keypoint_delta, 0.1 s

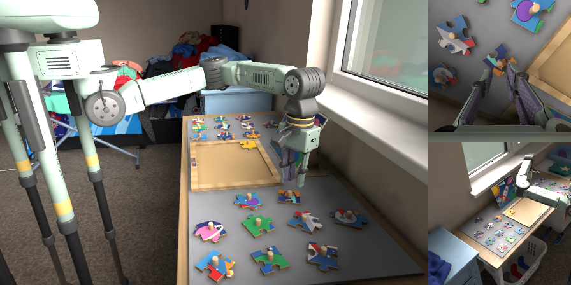R 196 383 624, 0 100 0, -60 0 80, 26. Base. Camera 452, -1 41 91, 100 3 0

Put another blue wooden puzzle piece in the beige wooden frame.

R499502499500500500500500500 B500500500
